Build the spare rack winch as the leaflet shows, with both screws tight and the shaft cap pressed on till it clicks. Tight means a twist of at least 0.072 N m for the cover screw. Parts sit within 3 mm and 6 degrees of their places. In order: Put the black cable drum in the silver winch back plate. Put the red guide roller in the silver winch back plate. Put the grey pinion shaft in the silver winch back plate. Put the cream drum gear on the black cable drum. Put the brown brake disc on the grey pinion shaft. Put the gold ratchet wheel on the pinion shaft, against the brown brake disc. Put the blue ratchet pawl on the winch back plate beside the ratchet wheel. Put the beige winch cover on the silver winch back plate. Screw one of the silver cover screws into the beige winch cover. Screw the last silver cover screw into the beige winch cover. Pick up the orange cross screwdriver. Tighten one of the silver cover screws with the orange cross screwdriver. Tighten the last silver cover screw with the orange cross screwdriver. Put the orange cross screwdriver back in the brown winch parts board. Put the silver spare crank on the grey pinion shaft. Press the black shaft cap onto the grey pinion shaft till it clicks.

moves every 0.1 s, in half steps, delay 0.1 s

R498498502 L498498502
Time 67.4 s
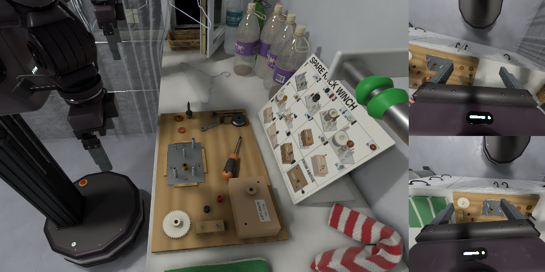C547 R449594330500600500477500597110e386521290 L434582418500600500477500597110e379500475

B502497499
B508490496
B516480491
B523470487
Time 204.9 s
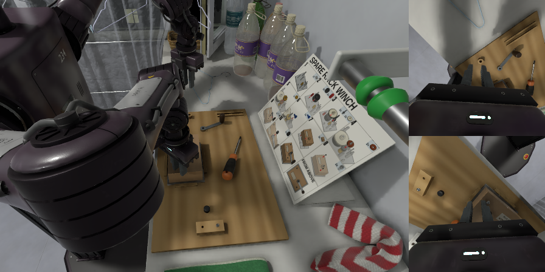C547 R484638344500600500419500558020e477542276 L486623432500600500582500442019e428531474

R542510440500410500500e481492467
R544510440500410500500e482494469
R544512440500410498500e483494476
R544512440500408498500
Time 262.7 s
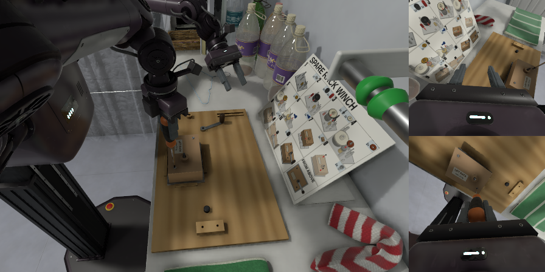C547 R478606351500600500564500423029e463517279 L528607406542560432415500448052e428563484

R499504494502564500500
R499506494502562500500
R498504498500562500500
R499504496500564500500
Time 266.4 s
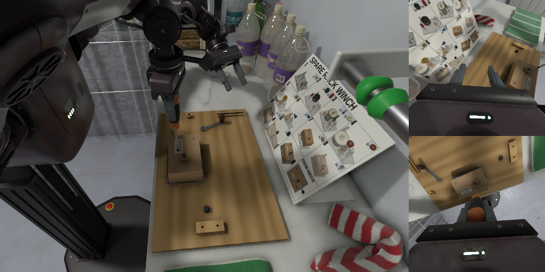C547 R482595359500600500491500400029e462513286 L528608406542560432415500448052e428563484

R509504524500410498500e495488534
R511506525500410500500e494490536
R511506527500410500500e492490535
R507506524502410498500e492488535
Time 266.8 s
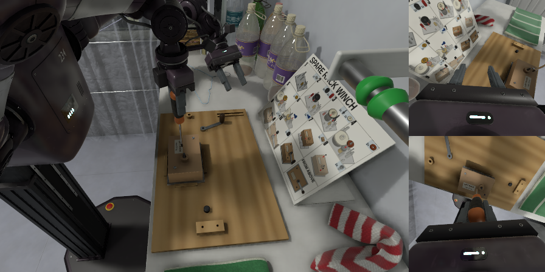C547 R484597365500600500557500418029e460510293 L528608406542560432415500448052e428563484

R505508526500410498500e490488535
R509508526500410500500e489490539
R509506524500410500500
R509506526500410498500
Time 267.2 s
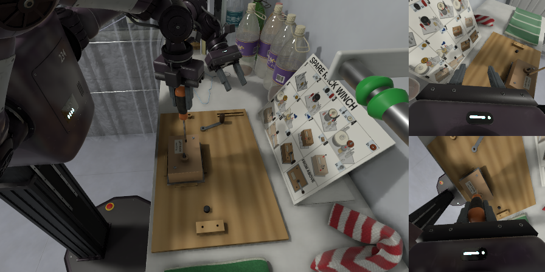C547 R486599371500600500596500474029e458508301 L528608406542560432415500448052e428563484

R507508526500410498500
R509506524500412500500
R509506523500416500500
R509506516502430500500
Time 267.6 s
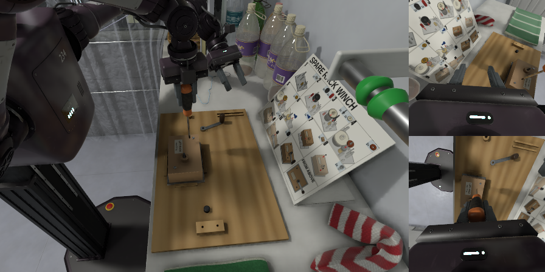C547 R489601378500600500591500541029e455506309 L528608406542560432415500448052e428563484

R505504513502444500500
R500502508500460498500
R497500503500476498500
R498498502500488500500
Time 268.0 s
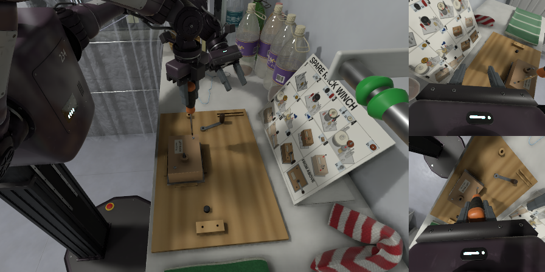C547 R490602381500600500564500577029e452505314 L528608406542560432415500448052e428563484

hold
hold
hold
hold
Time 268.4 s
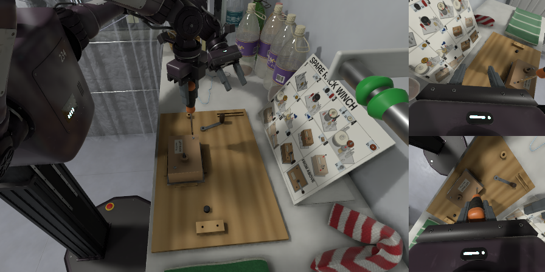C547 R490602382500600500560500580029e452505315 L528608406542560432415500448052e428563484

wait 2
R498502498
R501508496
R503512497
R501514496
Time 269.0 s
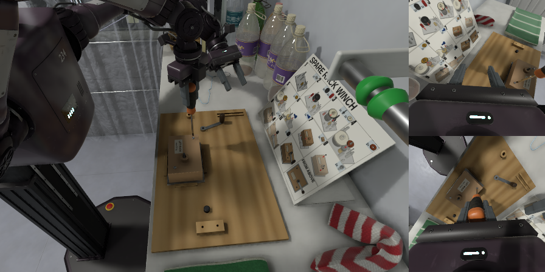C547 R491604382500600500560500580029e453505315 L528608406542560432415500448052e428563484

R498514498
R497512497
R498510498500506500500
R500508498500518500500
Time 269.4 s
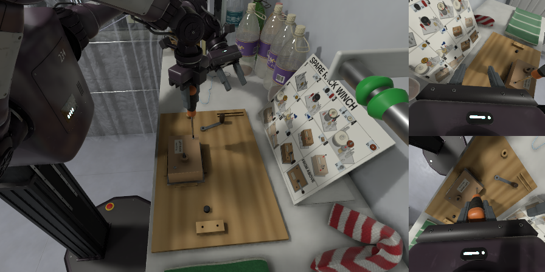C547 R491605381500600500561500579029e454506315 L527607406542560432415500448052e428563484

R500506498500532500500
R500506500500548500500
R498506500500560498500
R499504496502564498500
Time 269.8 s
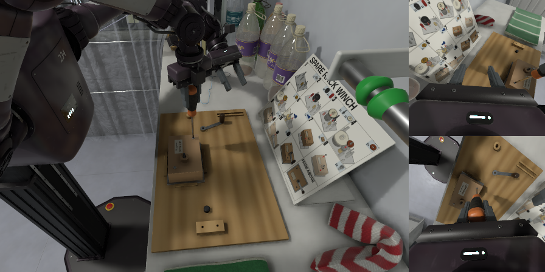C547 R491605382499600499581501558029e456508315 L528608406542560432415500448052e428563484

R499504496502564498500
R498502500500562498500
R500502500500562500500
R503502497502562500500
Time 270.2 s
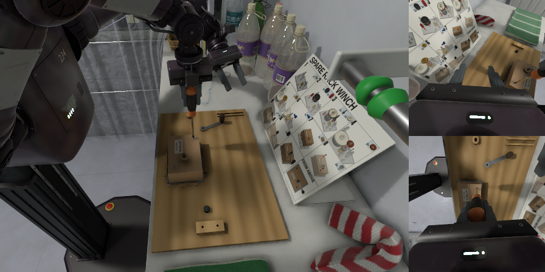C547 R491606382500600500599500514029e460511313 L528608406542560432415500448052e428563484

R499504496502562498500
R500504498500564498500
R500504498500564498500
R500504498500562498500
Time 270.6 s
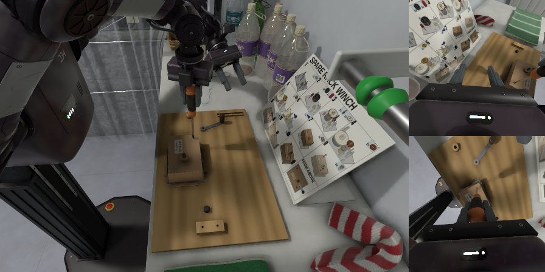C547 R491606382499600500594501467029e463514312 L528607406542560432415500448052e428563484

R500504498500562498500
R500504498500564498500
R501504496500564498500
R501504494502564498500
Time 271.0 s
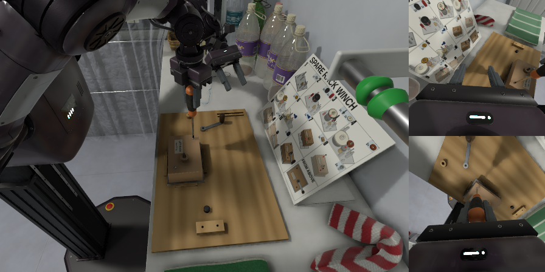C547 R491606382500600500569500428029e467517311 L528607406542560432415500448052e428563484

R501504496500556498500
R501504496500540498500
R501504496500528498500
R501504496500524498500
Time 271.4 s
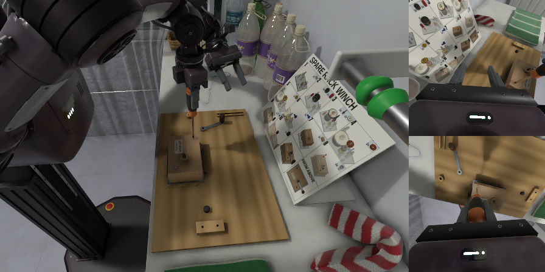C547 R492606382500600501540501408029e469520310 L528607406542560432415500448052e428563484

R499504496500524498500
R499506496500524498500
R503506497500524500500
R503506497500524500500
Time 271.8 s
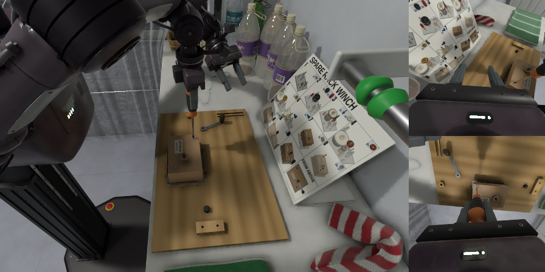C547 R492606382500600501526501403029e470521309 L528607406542560432415500448052e428563484

R498504498498524498500
R498504498498526498500
R498498498500494500500
hold
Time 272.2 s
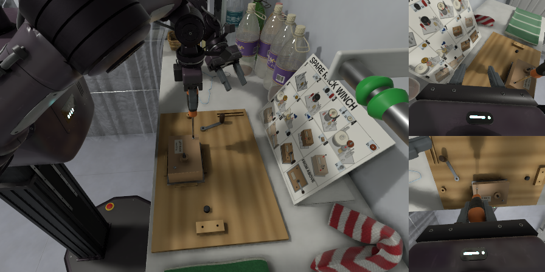C547 R492606382499600500513500401029e471522310 L528608406542560432415500448052e428563484

hold
hold
hold
R498498498500494500500
R498494498500490500500e490488506
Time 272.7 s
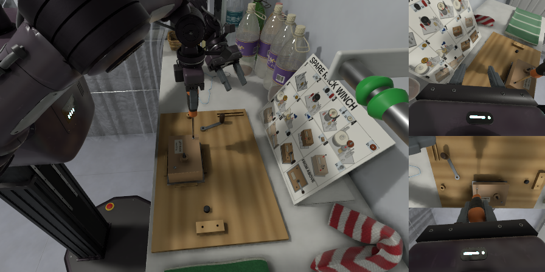C547 R492606382499600501519501402029e471522310 L528607406542560432415500448052e428563484

R501484496e482478506
R501478494500496498500e483480504
R515482487500488498500e489486502
R532492476500478498500 L497498497500500500506
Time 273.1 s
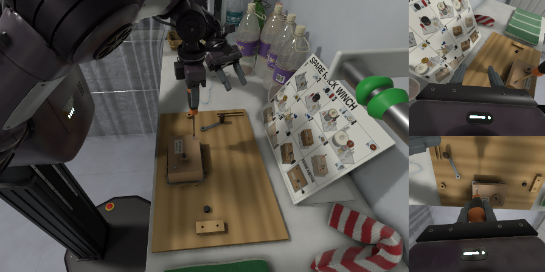C547 R493603381500600500524500403029e468518310 L528608406542560432415500448052e428563484

R559498464500464500500
R578500454500452500500 L497500493
R578498452500450498500 L493498484497498497500
R571496456500456498500 L483498474491494494500
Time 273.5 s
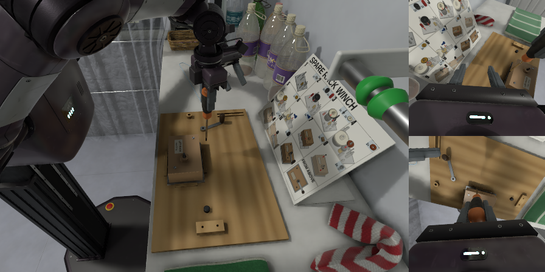C547 R505602374499600500549501413029e467517308 L528608406542560432415500448052e428563484

R552496468500468500500 L471500457484490488500
R527498479500480498500 L462500440477488483500
R511500488500490498500 L456500429470486479500
R503498495 L455498425467484474500
